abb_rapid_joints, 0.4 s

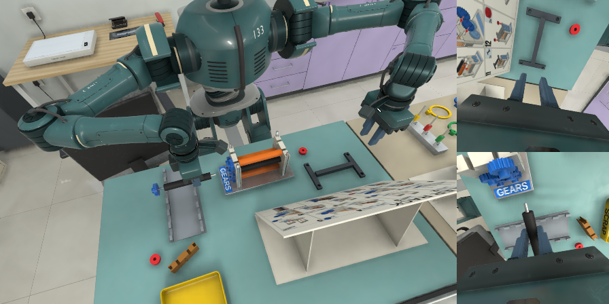R joints 89 60 -86 129 -89 93 -17, 346 -214 122, 0 0 -100, 100 -6 0, 19. L joints 109 63 -105 114 -81 89 -44, 411 280 156, 0 1 -100, -100 7 0, 27. Torso joints 384. Base. Camera 689 -193 661, -59 14 -80, 32 95 -7
T_ROB_R: MoveAbsJ [88.9,59.8,-86.2,129.4,-88.6,92.7,-16.9], vmax, fine, tool0;
T_ROB_R: g_MoveTo 18.8;
T_ROB_L: MoveAbsJ [109.4,62.7,-104.8,113.8,-81.3,88.9,-44.3], vmax, fine, tool0;
T_ROB_L: g_MoveTo 27.2;
Set_torso [383.7];
Set_base [0.0,0.0,0.0];

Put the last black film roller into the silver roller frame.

T_ROB_R: MoveAbsJ [96.5,40.4,-82.7,126.9,-78.9,96.3,0.9], vmax, fine, tool0;
T_ROB_R: g_MoveTo 14.8;
T_ROB_L: MoveAbsJ [109.5,62.7,-104.7,113.8,-81.2,89.1,-44.4], vmax, fine, tool0;
Set_torso [382.4];
Set_base [-0.2,0.2,0.0];
